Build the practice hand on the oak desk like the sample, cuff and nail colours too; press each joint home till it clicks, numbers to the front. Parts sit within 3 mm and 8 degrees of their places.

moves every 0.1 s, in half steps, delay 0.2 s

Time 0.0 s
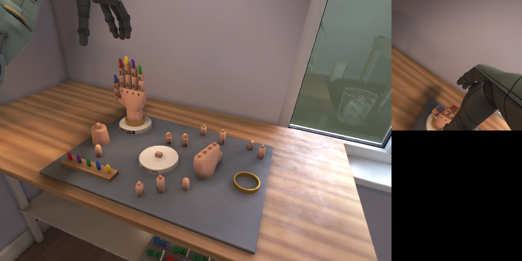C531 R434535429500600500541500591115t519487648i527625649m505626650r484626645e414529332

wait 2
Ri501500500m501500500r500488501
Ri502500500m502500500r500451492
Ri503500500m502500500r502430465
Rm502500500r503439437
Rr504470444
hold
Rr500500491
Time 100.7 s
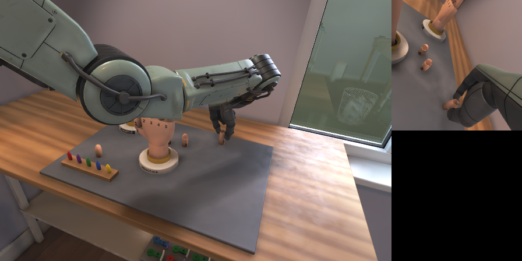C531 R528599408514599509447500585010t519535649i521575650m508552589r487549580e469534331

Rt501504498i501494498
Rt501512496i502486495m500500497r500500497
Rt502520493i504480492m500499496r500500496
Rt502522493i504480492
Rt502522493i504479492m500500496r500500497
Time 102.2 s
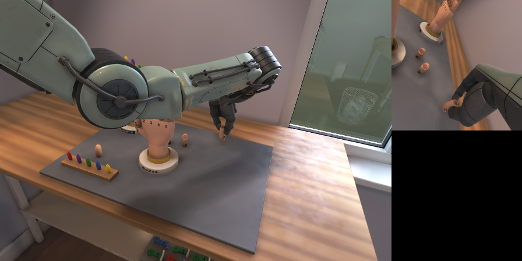C531 R526593408515599509450500586005t520538648i523570650m508553577r487550569e467536330

R445452498500524500500
R439452496500528500500
R434452494500532500500
R430452490501532502500
R427448482501536502500
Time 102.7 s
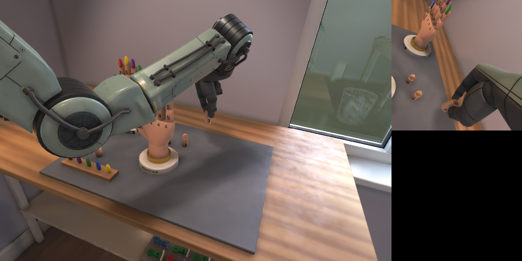C531 R513578408517598505470500595005t520538648i523571650m508554575r487551567e453547325

R426446476500538500500
R424444466500540500500
R421440456500542500500
R427438445500540500500
R439442435500536500500
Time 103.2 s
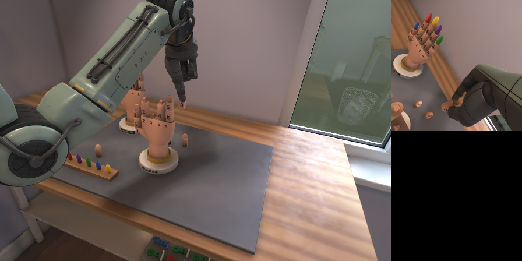C531 R492564402518598500505499600005t520538648i523571650m508554575r487551567e437555319

R456456436498530501500
R475478448496520502500
R488504464496510502500
R497534484
R500546496t504521493
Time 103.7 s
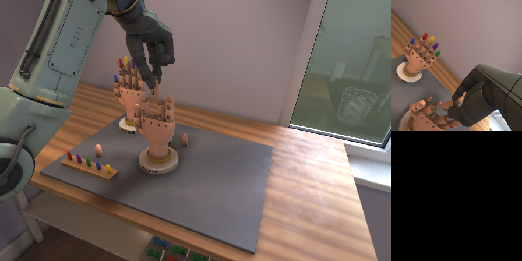C531 R477550385518598496536497593005t520538648i523571650m508554575r487551567e427559313

R500540500
R501526502
R500512500
hold
hold
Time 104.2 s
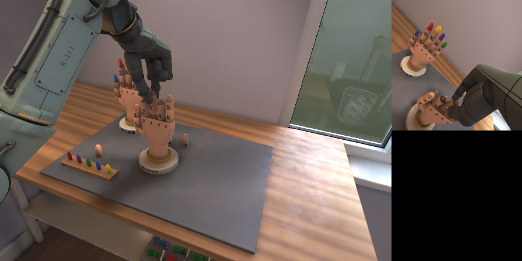C531 R477559383518598494537499593005t521538648i523571650m508554575r487551567e422560306

hold
R500500500502496499500
R502502499502490499500
R502506499502492499500
R500508500
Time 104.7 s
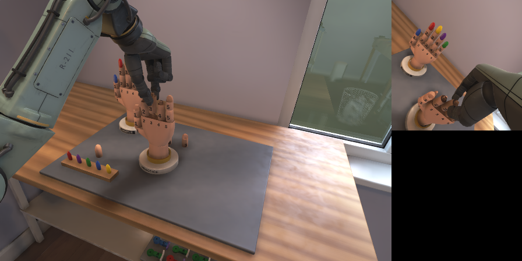C531 R477560383518598496535498594005t522538648i523571650m508554575r487551567e421561305

R500508500500498500500
R500510500
R500510500
R500510500
R500514500
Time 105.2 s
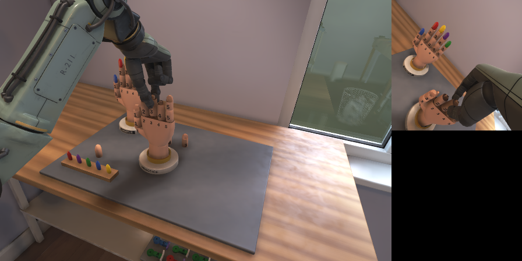C531 R477562383519598497532497595005t522539648i523571650m508554575r487551567e421561304

R500516500
R500516500
R500514500
hold
hold
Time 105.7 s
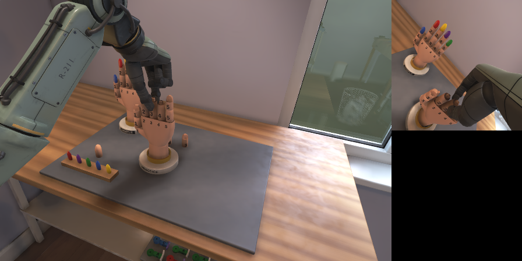C531 R477563383519598497532497595005t522539648i523571650m508554575r487551567e420561303

hold
R501506502t501511497i501488496
R500500500t500501500i500499500
R500500500t500499500i500501500
R501498502
R500486500t500500499i500501500
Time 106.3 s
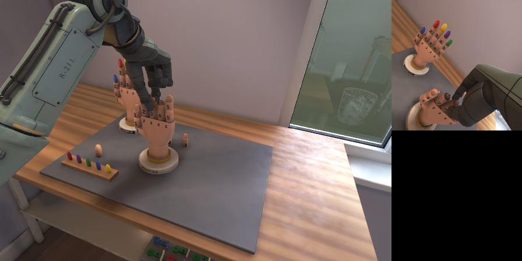C531 R477563383519598497532497595006t522538648i522572650m508554575r487551567e420561303

R500472500t500500499
R501454502501498502500t500496500i500504500
R502446505500494504500t499494501i499507500m500499506r500498505
R511458519501488506500t498496501i498506500m500499507r500497508
R522478534502482510500m500501509r500498510
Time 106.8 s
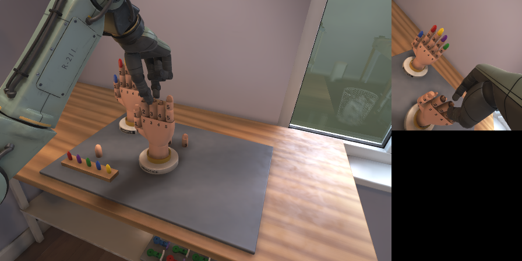C531 R477557383518598497531497595009t521536648i522574651m508554575r487551567e423560306

R531506550500472515500m500500507
R536528561500462520500m499500506r500500505
R532542558501460522500m499499504
R525548546501462522500i500500499
R520550539498462521500m500500502
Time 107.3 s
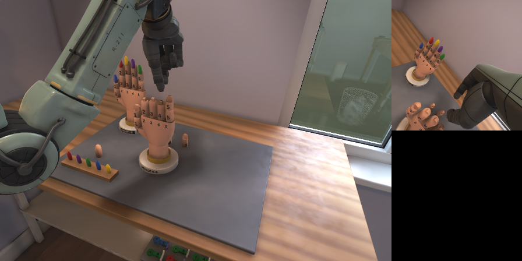C531 R483554394507600500509499600015t520532649i521580651m508553587r487549578e437555318

R515550533497464519500
R511552526497468517500
R510554522497468517500
R505554517496468515500
R500554511495470513500
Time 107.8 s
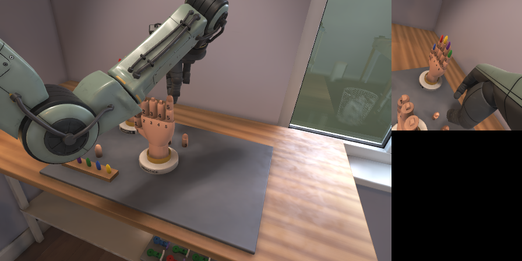C531 R487568405488599496473501596015t520532649i521580650m508553590r487548580e450548326

R497556508492472512500
R493558503492472512500
R490562498492472512500
R489558494492478508500
R492544492495486504500
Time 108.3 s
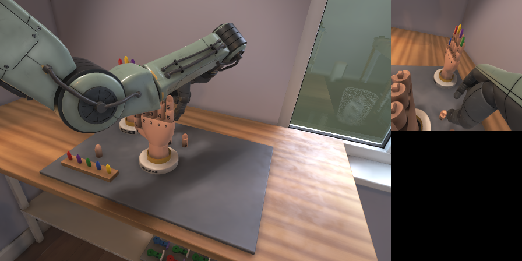C531 R487584407476596484446501584015t520532649i521580650m508553590r487548580e458539335

R496526495
R499510498
hold
hold
R501510502
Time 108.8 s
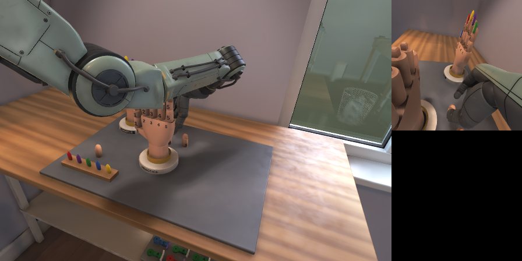C531 R485594406474594477436501577015t520532649i521580650m508553590r487548580e461535339

R501522502
R501532502501498502500
R500536500
R500530500502500499500
R500520500
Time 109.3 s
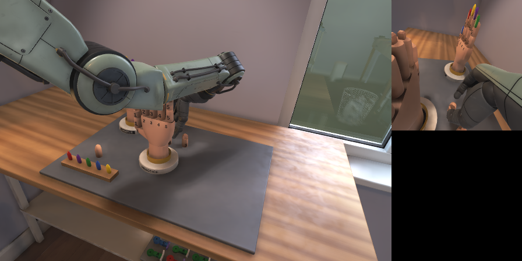C531 R485599406474594478436500577015t520532649i521580650m508553590r487548580e462534340

hold
hold
hold
hold
Rt500504500i500498500
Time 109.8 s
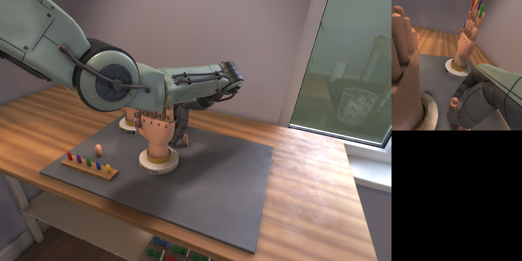C531 R485603406474594478436500577015t520532649i521580650m508553590r487548580e463533340

R500500500t500505500i500497500
Rt500505500
Rt500504500i500497500
Rt500504500i500497500
Rt500504500i500497500
R500500500t500504500i500496500
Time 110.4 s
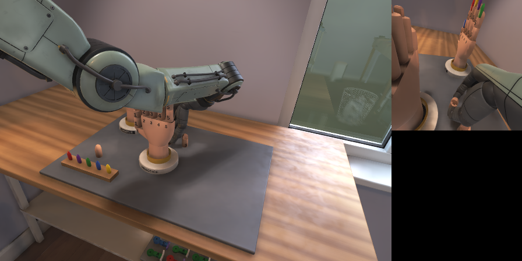C531 R485603406474594478436500577008t520537649i521577650m508553590r487548580e462534340

Rt499500500
Rt500504499i500497499
Rt501513496i502489497m500500497r500500497
Rt502521493i503483494m500500496r500500496
Rt502521492i503481493
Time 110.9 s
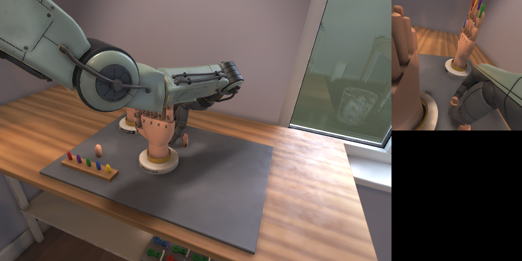C531 R485603406474594478436500577005t519539649i521574650m508553590r487548580e463533340

R500494500t502521493i503480493m500500496r500500497
R500484500m500500496r500500497
R503464503500506500500r500500497
R510442507500516500500m500500496r500501497
R516422511500530500500m500500496r500501497
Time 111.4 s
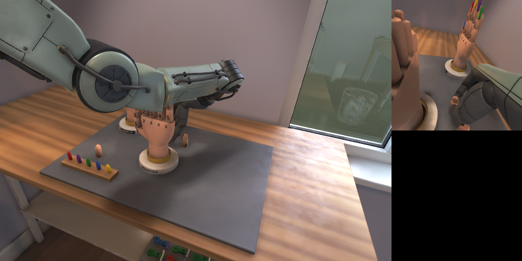C531 R485602406474594478436500577002t519542648i521573650m508553584r487548574e462534340

R522408514498542501500
R524402515498548501500t503520493m500500497r500501497
R526396519501554502500m500500497
R526392519501558502500
R527390521500560500500m500501498r500501498
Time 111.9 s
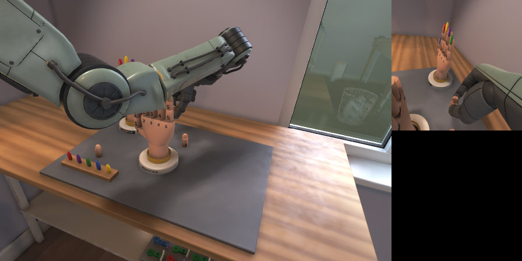C531 R490580410469594487463501593002t519542648i521573650m508553579r487550570e460539334

R527396521500554500500
R524410520501542502500
R519434518501528502500
R512464512500516500500
R507486506500508500500
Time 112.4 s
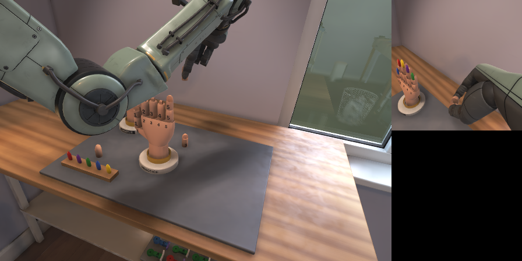C531 R497551416466594505513500599002t519542648i521573650m508554576r487551567e460539333

hold
hold
hold
B495500500
B483500500
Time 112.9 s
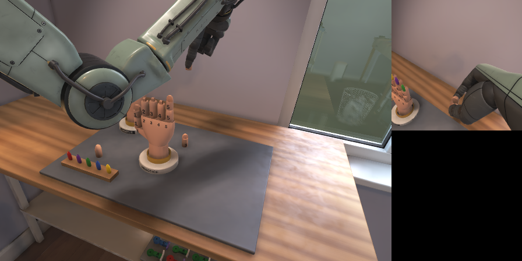C531 R499546417467594507521500598002t519542648i521573650m508554576r487551567e461538334

B470500500
B459500500
B452500501
B449500501
B451500501
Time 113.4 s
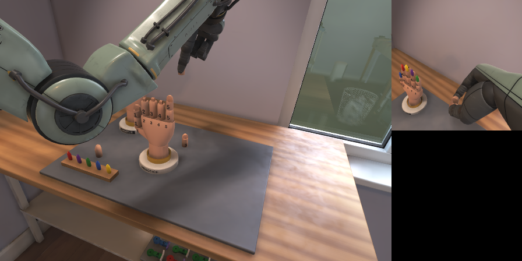C531 R493546404467594507521500598002t519542648i521573650m508554576r487551567e456538323

B457500500
B466500500
R502502504 B478500500
R502502505498500501500 B491500500
hold
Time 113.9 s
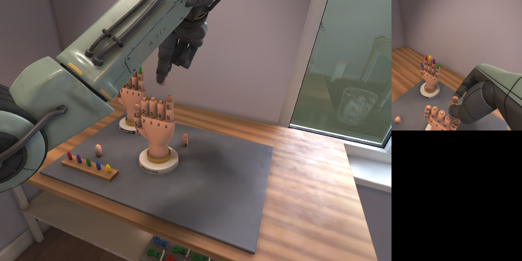C531 R483546382467594508521499598002t519542648i521573650m508554576r487551567e445538301

hold
hold
hold
R498498496
hold
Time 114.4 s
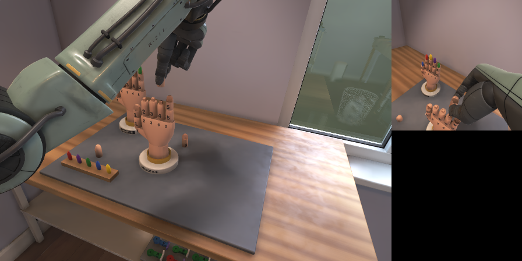C531 R483546382466594507521500598002t519542648i521573650m508554576r487551567e445538299

hold
hold
hold
R498500496
R500506496
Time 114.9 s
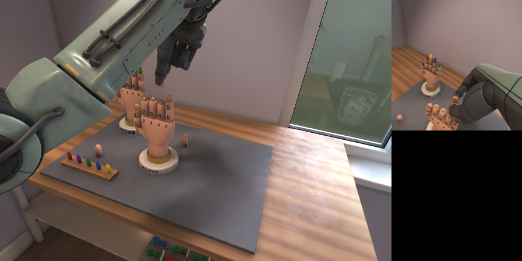C531 R483546382466594507521500598002t519542648i521573650m508554576r487551567e445538299

R500520496
R498532495502500499500
R498530496
R499520498
R500512500
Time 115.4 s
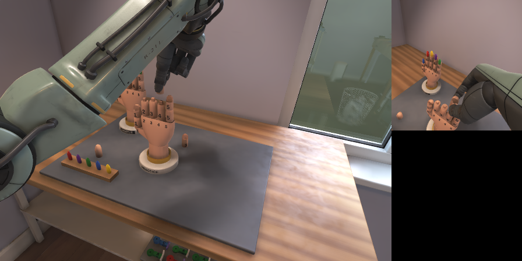C531 R482551381467594507521500598002t519542648i521573650m508554576r487551567e443540297

R500504500t504520493r500501500
hold
hold
hold
R502500499506500499500
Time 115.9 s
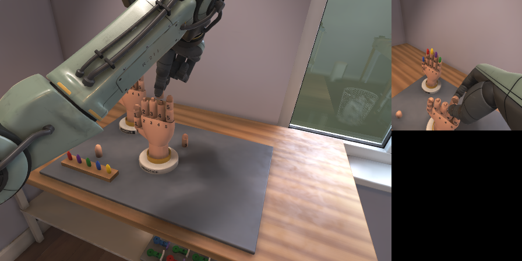C531 R482553381467594508521499598002t520542648i521573650m508554576r487552567e442541296

R505502496510500498500
R503506497506500499500
R502510499
R500512500
R500512500
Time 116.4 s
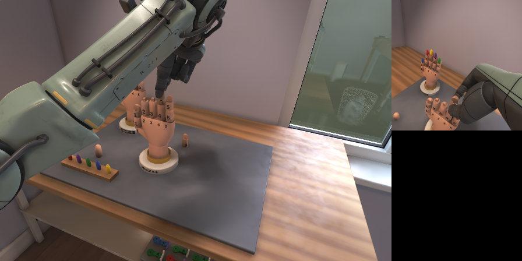C531 R483554380467594512521494598002t520542648i521573650m508554576r487552567e441542294

R500512500
R500512500
R500514500
R498516501
R498518501
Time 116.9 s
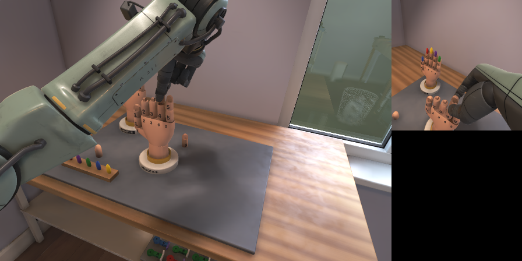C531 R483556380467594512521494598002t521542648i521573650m508554576r487552567e441543293

R498520501
hold
hold
Rt500520493
hold
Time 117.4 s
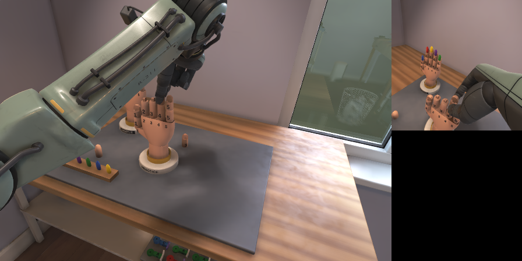C531 R483558380468594513521494598002t522542648i521573650m508554576r487552567e440543293

hold
R500508500498490501500
R501504502500482500500
R501504502500488500500
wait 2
R498504501
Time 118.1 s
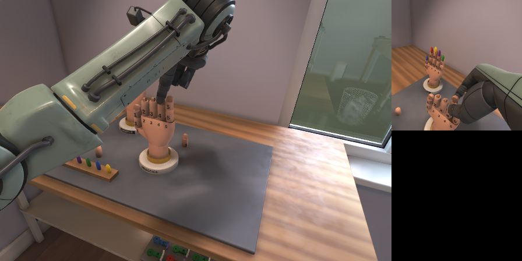C531 R483558380467594510513494599002t521542648i521573650m508554576r487552567e442542294

Rt500515495i503484495
R500502500t500505499i501495499
R500500500t500499500i500501500
R498498501
R498498501i500501500
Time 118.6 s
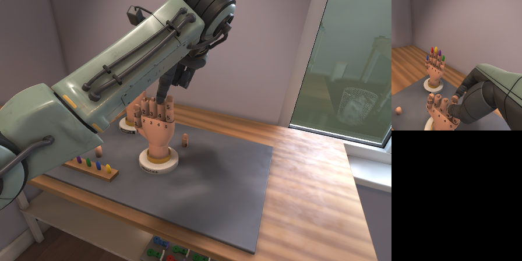C531 R483558380466594510513494599003t521541649i521574650m508554576r487552567e442542294

R500488500t500500499
R500472500t500498500i499503500
R500456500t500496500i499504500
R496454500t500495500m500500501r500499501
R479472503498502496500i500501500m500498505r500498506
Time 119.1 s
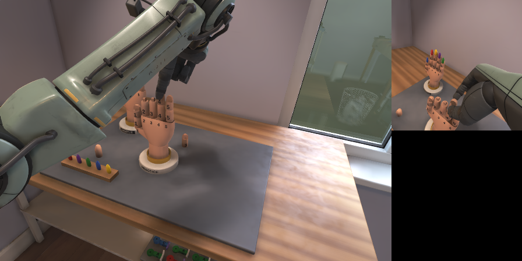C531 R483553380467594510513494599007t521539648i521576650m508554576r487552567e443541295

R457500506498506490500t499497500m500497507r500496508
R428526505496512482500m500499508r500498509
R409544503496516476500m500500505r500499506
R405556498495520469500m500500503r500500504
R407562493494522466500m500500503
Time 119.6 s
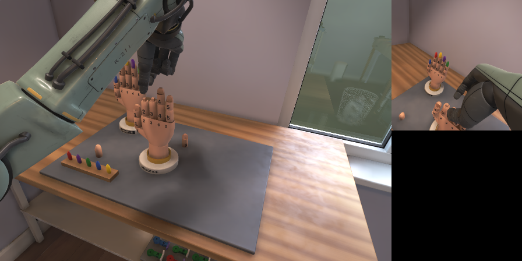C531 R472552381477597510519494598012t520534648i521579650m508552583r487548576e436545295

R414568488492522466500r500500502
R424572481490522467500m500500503
R434576474489522465500m500500503
R442586467487522466500m500501502
R454588461489520470500
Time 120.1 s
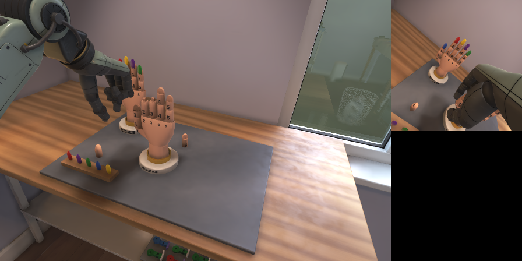C531 R449571378511599503537493592012t520534648i521579650m508551588r487548580e407558281

R473582459490516476500
R489568465493510484500
R498546481496506491500
R501526493
R501510497
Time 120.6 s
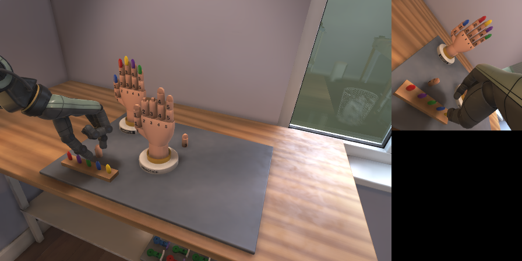C531 R441592368533594491549491587013t520534648i521579650m508552589r487548580e396562263

hold
R500500500
hold
R498506501499500498500t499502500i500497500
R497516499500500496500t499504500i500495500
R497522499i500495500
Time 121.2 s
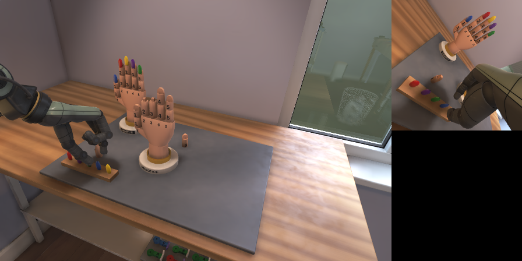C531 R442594367533594491550491586013t520534648i521579650m508552589r487548580e396562262

R498522501499500498500t500504500
R498516501i500497499
Rt501508498i502491497m500500498r500500498
Rt500501500i500499500m500500501r500500499
Rt500504499i500496499m499500500
